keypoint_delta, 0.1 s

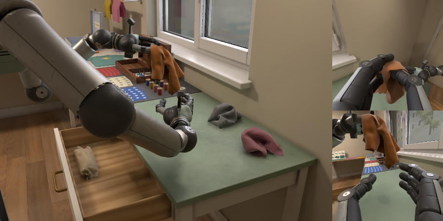R 22 386 989, -10 -10 99, 100 -1 10, 50, tips 0 -34 145, 23 33 147, 0 33 147, -23 33 147. L -37 228 1122, 92 11 -37, -37 0 -93, 0, tips 0 8 146, 23 4 145, 0 -10 150, -23 3 145. Base. Camera 1327, 0 39 92, 100 1 0

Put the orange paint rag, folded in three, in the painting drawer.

R506505507490493493480494500t500501500i500499500m500500500r500500500 L504501507492500487495500486t500488495i500500500m500514495r500500500 B500500500
